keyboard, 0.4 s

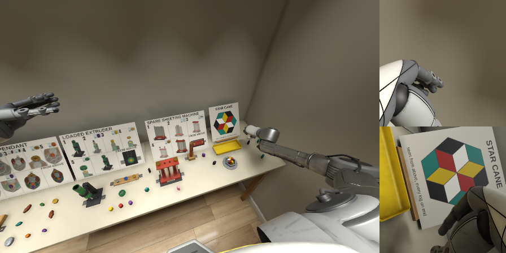R 445 687 661, 34 82 45, -69 -10 71, 9, tips 16 33 134, 16 69 135, 7 47 80, -11 44 71. L -439 212 347, 72 1 69, 69 -12 -72, 104, tips 9 10 133, 25 -112 135, 7 -113 135, -11 -113 131. Base. Camera 799, 0 67 74, 100 0 0

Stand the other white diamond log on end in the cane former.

R> d38 w46 e15 j1
